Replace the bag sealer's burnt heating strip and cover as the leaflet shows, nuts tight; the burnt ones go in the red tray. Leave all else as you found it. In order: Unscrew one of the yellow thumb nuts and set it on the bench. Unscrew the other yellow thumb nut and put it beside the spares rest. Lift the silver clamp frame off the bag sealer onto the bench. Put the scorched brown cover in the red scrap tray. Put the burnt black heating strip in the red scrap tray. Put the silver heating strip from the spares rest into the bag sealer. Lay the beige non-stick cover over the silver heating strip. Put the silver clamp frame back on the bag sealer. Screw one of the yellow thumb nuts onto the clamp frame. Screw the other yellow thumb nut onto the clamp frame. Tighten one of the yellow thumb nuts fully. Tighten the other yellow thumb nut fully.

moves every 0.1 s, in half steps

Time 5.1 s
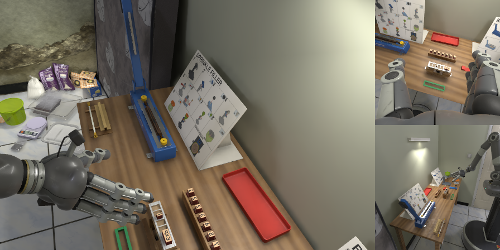C543 R469636351569558543556496417152t500408676i530590678m500590678r470590678e376508324

hold
B501500504
B504500514
B507500527
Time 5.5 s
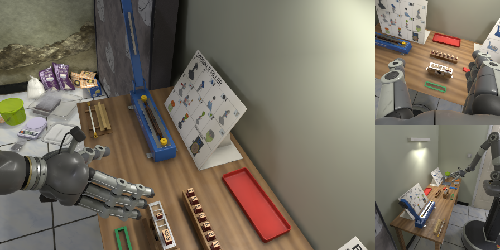C543 R469636355568558546558496419152t500408676i530590678m500590678r470590678e376508325

R501500504 B510500540
B513501551
R499500503 B515501560
B517501566
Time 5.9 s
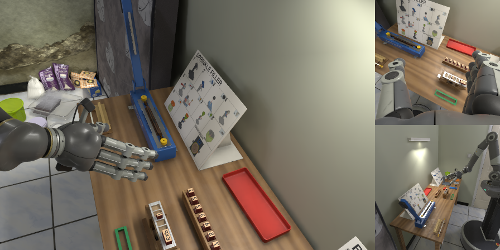C543 R467636381559558556571496429152t500408676i530590678m500590678r470590678e380508335

B519501571
B519501574
B519501574
B518501570
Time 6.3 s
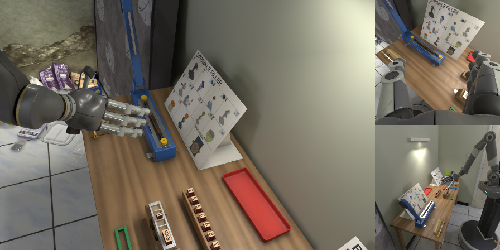C543 R457636415546558568585496447152t500408676i530590678m500590678r470590678e382508350

B517501564
B515501556
B512501546
B509501535
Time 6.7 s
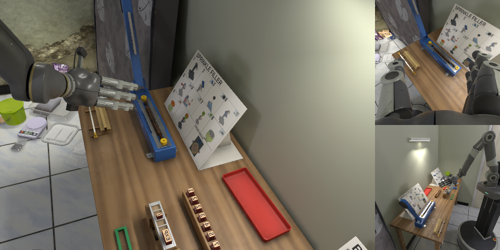C543 R445636437534558574592496461152t500408676i530590678m500590678r470590678e382508362

B505500522
R501500497 B503500508
R503500497 B508500501
B520500499
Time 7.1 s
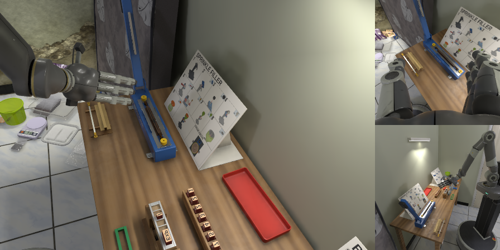C543 R444635441532558575593496464152t500408676i530590678m500590678r470590678e382508366

B533500499
B545500499
B553500499
R500500500 B558500499
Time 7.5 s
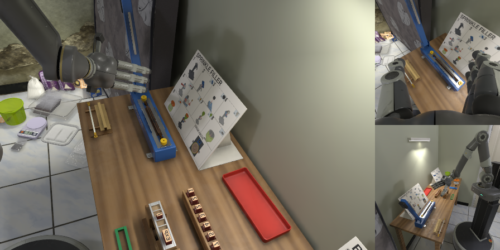C543 R455636460532558575593496464152t500408676i530590678m500590678r470590678e392508382

B560500499
B557500499
B552500499
R499498498 B543500499
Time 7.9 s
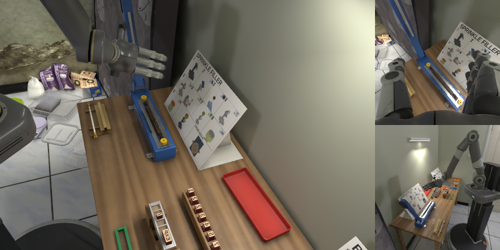C543 R467636481532558575593496463152t500408676i530590678m500590678r470590678e404508403

B531500499
B518500500
hold
hold
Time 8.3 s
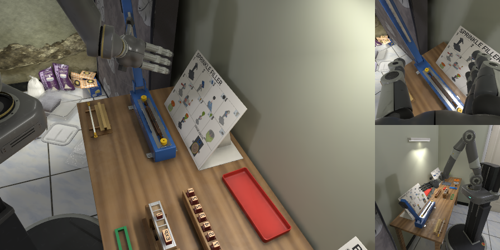C543 R470636487532558575593496463152t500408676i530590678m500590678r470590678e408508411

hold
hold
hold
Ri500502499r500502499
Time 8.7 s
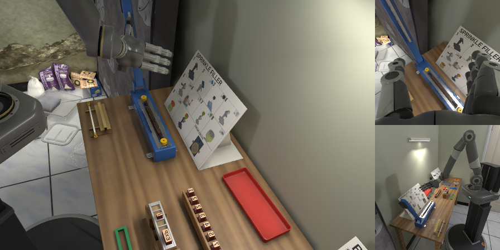C543 R470636486532558575593496463152t500408676i530590678m500590678r470590678e408508411

Ri500510495r500510495
Ri500520490r500520490
Ri500523487r500523487
Ri500525484r500525484
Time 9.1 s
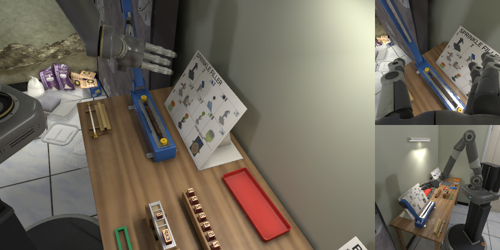C543 R470636486532558575593496463152t500407676i530610668m500590678r470610668e408508411

Ri500516489r500516489
Ri500511491r500511491
hold
hold
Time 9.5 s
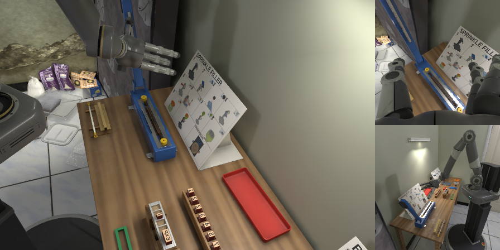C543 R470636486532558575593496463152t500407676i530624657m500590678r470624657e408508411

R504506492500508511500t500508500m500493500
R511514483500518523500t500512500m500488500
R516524475498528537500t500511500m500489500
R520532467497536546500t500510499m500490499
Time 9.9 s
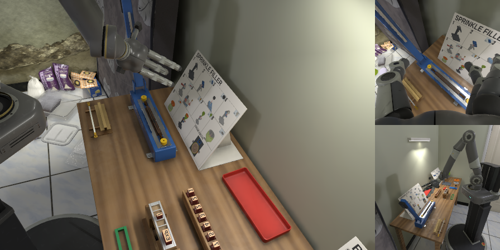C543 R473640482531565570584515449136t500419676i530625657m500578679r470625657e409508411

R521534465497538546500t500508499m500489499
R517532466497540544500t500507500m500489500
R517530466496542542500t500506500m500488500e517504489
R516530469495540540500t500507500m500487500
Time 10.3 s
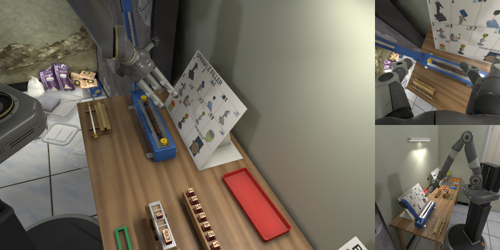C543 R476647474527575560555538426115t500426676i530625657m500565678r470625657e413510409

R516530469496538536500t500507500m500488500
R516528473496538531500t500508500m500488500
R514526474494538530500t500508499m500488500
R515526471494540530500t500509500m500488500
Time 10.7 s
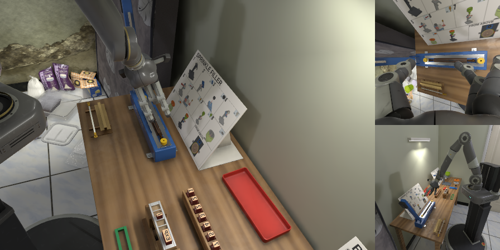C543 R480654468524583550521546414092t500435676i530625657m500550678r470625657e418511409

R515528471494544530500t500509500m500488500e510510526
R515530471494546530500t500510500m500488500e504512545
R513532472494546530500t500510500m500488500e503514556
R515530471491548529500t500510500m500488500e505516556
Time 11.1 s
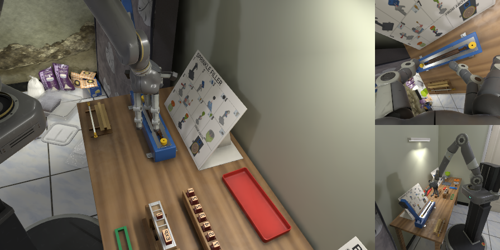C543 R483661460519590539480542412068t500445676i530625657m500537678r470625657e420514417

R515530471489550527500t500510500m500488500e506518553
R514532469488550526500t500511500m500488500e507522555
R514532469487552524500t500512500m500488500
R514534469485558524500t500512500m500495500
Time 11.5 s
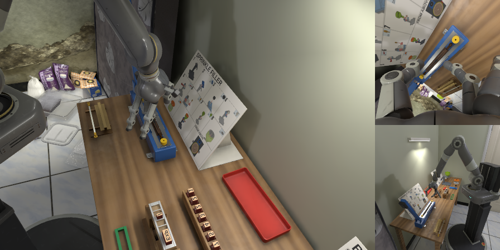C543 R486668453513596525440527425043t500457676i530625657m500523678r470625657e422519429

R514536467483560523500t500512500m500495500
R514536467480562522500t500513500
R514534467478564521500t500513500
R513530472478556516500t500513500
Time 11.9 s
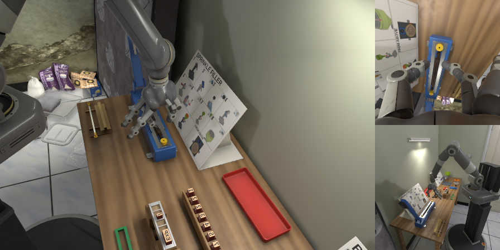C543 R489676445503600507409505460026t500471676i530625657m500520678r470625657e423530447

R508522480484540510500t500506498i500498502m500490497r500498502
R503512486489524504500t500503500i500500501m500499500r500500501e494534543
R502504493494510502500t500506498i500499501m500493497r500499501e494520525
R500502500t500514496i500496503m500484493r500496503
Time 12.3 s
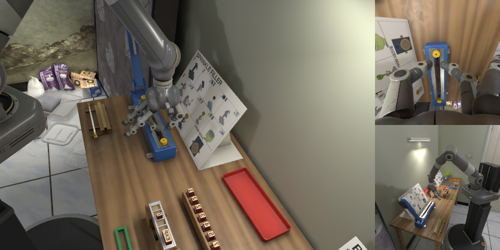C543 R489678443500600500403500475014t500477675i530623658m500515676r470623658e423537457

Rt500501500i500500499m500501500r500500499
Rt500499501i500504496m500508503r500504496
Ri500505496r500505496
hold
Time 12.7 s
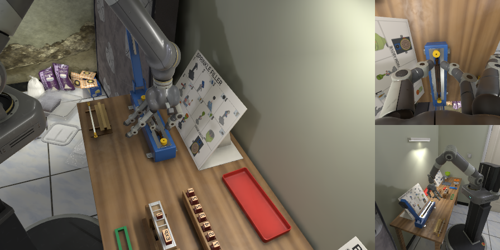C543 R489678443500600500403500474016t500479675i530621660m500518678r470621660e423538457

Ri500505496r500505496e496506508
Ri500502498r500502498e487518524
Re481528537
Ri500502498r500502498e477534542
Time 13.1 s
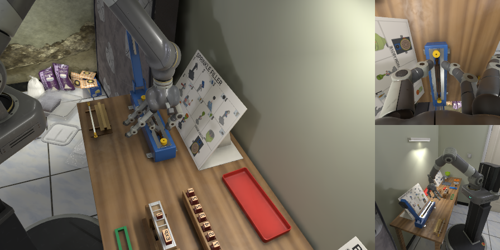C543 R489678443500600500403500474017t500479676i530622659m500519678r470622659e420541462

R500502500e478538544
Re478542544
Re477544542
R500500500e476548540
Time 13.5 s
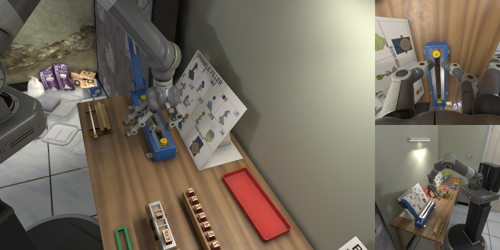C543 R489678443500600500403500474017t500479676i530623659m500519678r470623659e415550472

Re478552540
Re478558540
Re479558535
Re480560533
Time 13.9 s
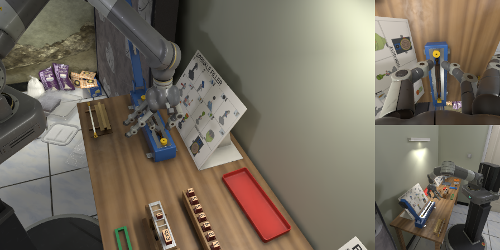C543 R489678443500600500403500474017t500479676i530623659m500519678r470623659e411563480

Re483562530
Re484564527
Re484568525
Re491552516
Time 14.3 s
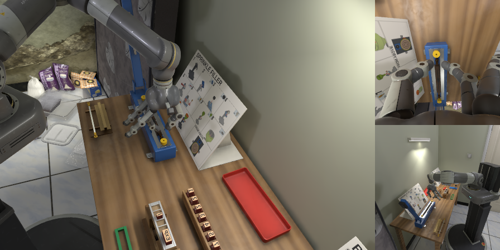C543 R489678443500600499403500474017t500479676i530623659m500519678r470623659e407577486

hold
hold
hold
R500508500500510500500t500491500m500508500
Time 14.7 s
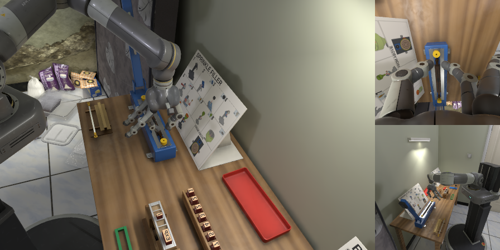C543 R489678443500600500403500475017t500479676i530623659m500519678r470623659e406580487

R502518499500522500500
R501532497502536499500
R504542499502546499500
R503548497500546500500t500499500e503564508
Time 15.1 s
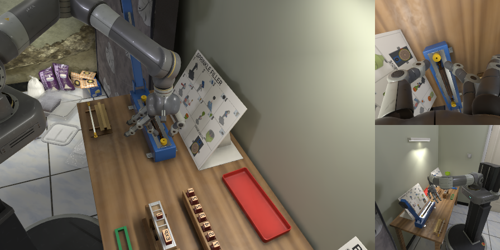C543 R490686443500600500400500504033t500470676i530623659m500527678r470623659e407587488

R503552497500540500500
R502542499500524500500
R500528500
R500514500
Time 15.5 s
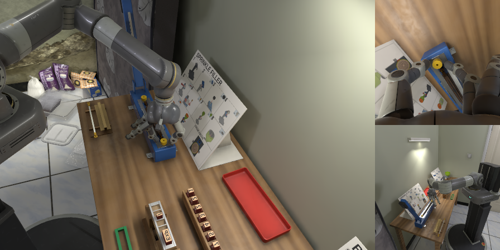C543 R490694443499600500402499519034t500470676i530623659m500527678r470623659e408597489

R500504500501500497500
hold
R499500498500500500500
R500500500
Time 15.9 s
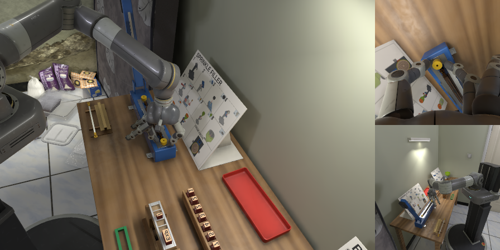C543 R490695442500600500402500520034t500470676i530623659m500527678r470623659e408598489

hold
Rt500504500i500502498m500496500r500502498
R500500500500498500500t500511500m500488500
R500500500498496501500t500511500
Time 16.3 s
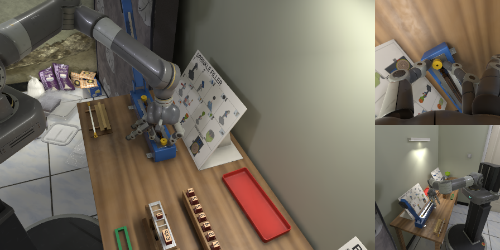C543 R490695443500600500402500518023t500475676i530622659m500522678r470622659e408598489

R500500500498494501500t500504499i500502498m500494498r500502498
R498500501500494500500t500512495i500499501m500480491r500499500
R498502501500496500500t500523489i500496503m500464480r500496503
R500500500500494500500t500529485i500493506m500457475r500493505
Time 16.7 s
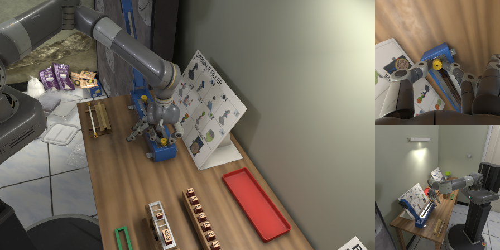C543 R490695442500600500401500515018t500477675i530619662m500519677r470616664e408598489

R500498500500490500500t500529486i500491507m500459476r500494505
R500498500500484500500t500529486i500492506m500458476r500496503
R500498500500474500500i500493505r500498501
R500498500500466500500t500527488i500494504m500460479r500497502
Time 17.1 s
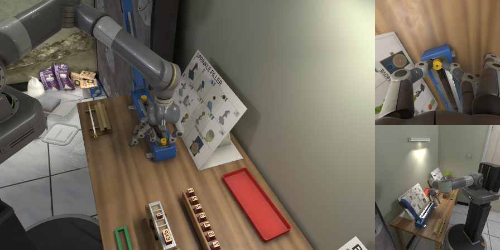C543 R490695442500600500400500499017t500478675i530611668m500519677r470609669e408596489

R500498500500452500500t500524489i500494504m500464481
R499498498500440500500t500526488i500495503m500461479r500495503
R500498500500426500500t500528486i500496502m500458476r500497502e507472495
R499498498500412500500
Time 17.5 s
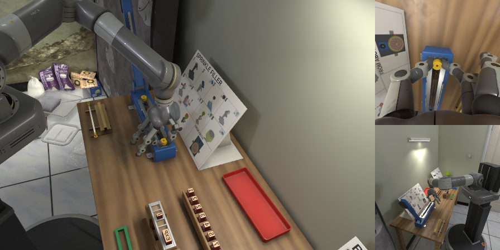C543 R490695442499600500413499451017t500478675i530604672m500518677r470606672e410590488

R499498498500402500500i500497502r500498501e512464491
R499498498500400500500i500495502r500499500
R499498498500420500500
R499498498502448499500i500498501r500498501
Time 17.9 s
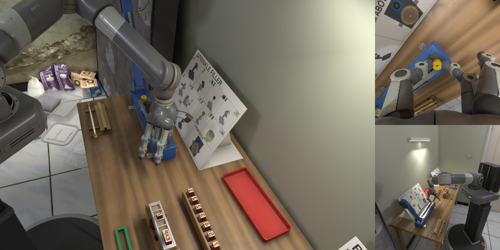C543 R490695442500600500461500408017t500478675i530599674m500518677r470604672e413582486

R499498498502474499500i500496502r500496502
R499498498499492498500
Ri500497501r500496502
R499498498500500500500i500498500r500497501
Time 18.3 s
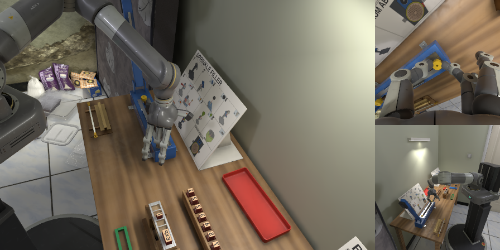C543 R490695442500600500467500405017t500478675i530596676m500518677r470600674e413581485

hold
Rt500525489i500499500m500464481r500498501
R499498498500502500500t500511496m500484494r500501500
R499498498500504500500t500499500i500501500m500500501
